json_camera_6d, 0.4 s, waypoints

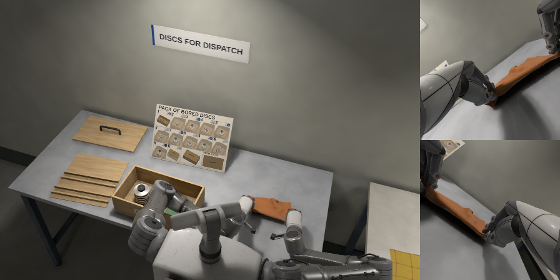R 371 374 1818, 10 30 95, 21 -94 28, 0, tips 17 42 134, 27 54 136, 7 52 136, -12 51 131. L 191 328 1862, 19 32 93, -36 90 -24, 0, tips 17 -44 135, 26 -57 137, 4 -53 136, -11 -51 131. Base. Camera 1539, 2 -73 -68
{"right": {"position": [0.371, 0.374, 1.818], "rotation": [-0.973, -0.173, 0.154, 0.211, -0.938, 0.276], "gripper": 0.000, "thumb": [0.017, 0.042, 0.134], "index": [0.027, 0.054, 0.136], "middle": [0.007, 0.052, 0.136], "ring": [-0.012, 0.051, 0.131]}, "left": {"position": [0.191, 0.328, 1.862], "rotation": [0.914, 0.289, -0.283, -0.360, 0.901, -0.241], "gripper": 0.000, "thumb": [0.017, -0.044, 0.135], "index": [0.026, -0.057, 0.137], "middle": [0.004, -0.053, 0.136], "ring": [-0.011, -0.051, 0.131]}, "base": [0.000, 0.000, 0.000]}

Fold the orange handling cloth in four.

{"right": {"position": [0.372, 0.381, 1.816], "rotation": [-0.973, -0.171, 0.158, 0.210, -0.937, 0.280], "gripper": 0.000, "thumb": [0.021, 0.073, 0.119], "index": [0.020, 0.035, 0.127], "middle": [0.005, 0.042, 0.130], "ring": [-0.012, 0.052, 0.132]}, "left": {"position": [0.188, 0.334, 1.860], "rotation": [0.915, 0.289, -0.282, -0.360, 0.901, -0.243], "gripper": 0.000, "thumb": [0.022, -0.079, 0.117], "index": [0.021, -0.035, 0.126], "middle": [0.005, -0.041, 0.130], "ring": [-0.011, -0.052, 0.131]}, "base": [0.000, 0.000, 0.000]}
